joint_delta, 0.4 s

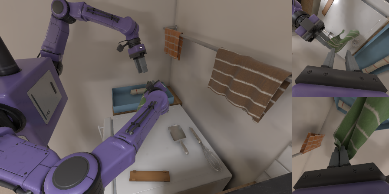R joints 87 36 88 87 -6 -34 -113, 589 50 305, 16 97 -17, -77 2 -64, 7. L joints 156 17 27 93 4 -63 63, 548 109 362, 21 -31 -93, -35 86 -37, 35. Torso joints 815. Base. Camera 430 -536 644, 16 81 -57, 98 -22 -2

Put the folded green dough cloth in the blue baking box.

R516499474505519535564499 L544454463544532608630500 B500500500
